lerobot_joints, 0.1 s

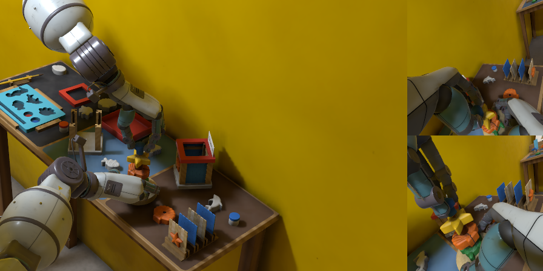R joints 29 24 -62 101 -26 -59 137, 628 71 30, 51 61 -60, 76 -65 -1, 50, tips 25 9 153, 23 105 155, 9 55 85. L joints 84 45 -100 114 36 -60 72, 632 79 160, 1 0 -100, -97 25 -1, 17, tips 21 -36 153, 34 -74 155, 8 -72 154. Torso joints 562. Base. Camera 205 -1217 1166, 34 74 -58, 93 -35 10
{"right_j1.pos": 29.3, "right_j2.pos": 23.8, "right_j3.pos": -62.2, "right_j4.pos": 100.9, "right_j5.pos": -25.9, "right_j6.pos": -58.9, "right_j7.pos": 136.8, "right_grip.pos": 42, "right_thumb_x.pos": 24.8, "right_thumb_y.pos": 9.4, "right_thumb_z.pos": 153.4, "right_index_x.pos": 23.5, "right_index_y.pos": 104.6, "right_index_z.pos": 154.7, "right_middle_x.pos": 8.8, "right_middle_y.pos": 54.7, "right_middle_z.pos": 84.7, "left_j1.pos": 83.8, "left_j2.pos": 44.8, "left_j3.pos": -99.9, "left_j4.pos": 113.7, "left_j5.pos": 35.5, "left_j6.pos": -59.5, "left_j7.pos": 72.1, "left_grip.pos": 14, "left_thumb_x.pos": 21.0, "left_thumb_y.pos": -36.2, "left_thumb_z.pos": 153.4, "left_index_x.pos": 34.1, "left_index_y.pos": -74.5, "left_index_z.pos": 154.7, "left_middle_x.pos": 8.4, "left_middle_y.pos": -72.2, "left_middle_z.pos": 154.4, "t1.pos": 562.3, "forward.pos": 0.0, "left.pos": 0.0, "turn_left.pos": 0.0}

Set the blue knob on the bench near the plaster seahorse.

{"right_j1.pos": 29.4, "right_j2.pos": 23.8, "right_j3.pos": -62.1, "right_j4.pos": 101.0, "right_j5.pos": -26.1, "right_j6.pos": -58.9, "right_j7.pos": 136.8, "right_grip.pos": 39, "right_thumb_x.pos": 23.8, "right_thumb_y.pos": 10.4, "right_thumb_z.pos": 153.4, "right_index_x.pos": 23.5, "right_index_y.pos": 103.6, "right_index_z.pos": 154.7, "right_middle_x.pos": 8.8, "right_middle_y.pos": 54.7, "right_middle_z.pos": 84.4, "left_j1.pos": 85.2, "left_j2.pos": 44.9, "left_j3.pos": -100.3, "left_j4.pos": 114.3, "left_j5.pos": 36.3, "left_j6.pos": -59.9, "left_j7.pos": 72.2, "left_grip.pos": 1, "left_thumb_x.pos": 22.0, "left_thumb_y.pos": -45.5, "left_thumb_z.pos": 150.2, "left_index_x.pos": 32.5, "left_index_y.pos": -68.3, "left_index_z.pos": 152.7, "left_middle_x.pos": 8.3, "left_middle_y.pos": -68.2, "left_middle_z.pos": 153.4, "t1.pos": 561.0, "forward.pos": 0.0, "left.pos": 0.0, "turn_left.pos": 0.0}
